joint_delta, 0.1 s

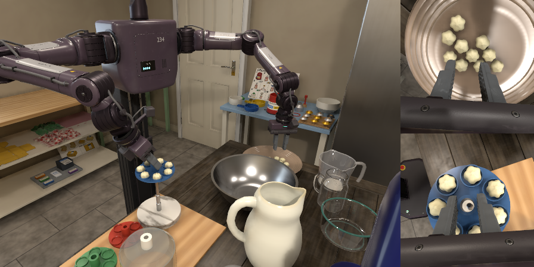R joints 94 74 -103 108 -60 23 -139, 452 -242 208, 4 53 -85, 100 -7 0, 24. L joints 91 42 -119 71 -63 10 -99, 557 327 89, 0 0 -100, -64 -76 0, 30. Torso joints 910. Base. Camera 1023 -602 618, -65 63 -43, 70 72 0

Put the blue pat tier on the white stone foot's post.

R493497498497507497498494 B500500500
